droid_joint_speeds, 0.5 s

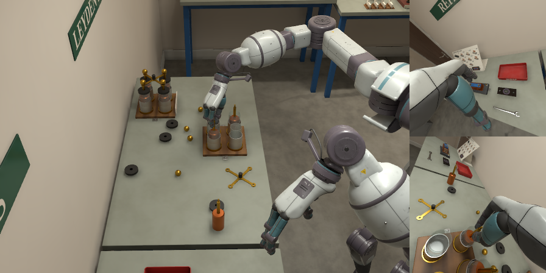R joints 118 115 -92 106 111 -49 -34, 458 -713 151, 6 1 -100, 96 27 6, 1, tips 21 43 153, 24 73 155, 9 56 79. L joints 112 16 -49 97 46 -113 55, 777 -31 402, 0 0 -100, -100 0 0, 119, tips 22 14 152, 30 -130 154, 6 -130 154. Torso joints 392. Base. Camera 1322 352 1243, -46 -60 -65, -79 62 -1

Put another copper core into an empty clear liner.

[0.00, 0.00, 0.00, 0.00, 0.00, 0.00, 0.00, 0.91, -0.001, -0.014, 0.000, -0.002, 0.014, 0.000, 0.000, -0.002, 0.014, 0.00, 0.00, 0.00, 0.00, 0.00, 0.00, 0.00, 0.00, 0.000, 0.000, 0.000, 0.000, 0.000, 0.000, 0.000, 0.000, 0.000, 0.000, 0.000, 0.000, 0.000]
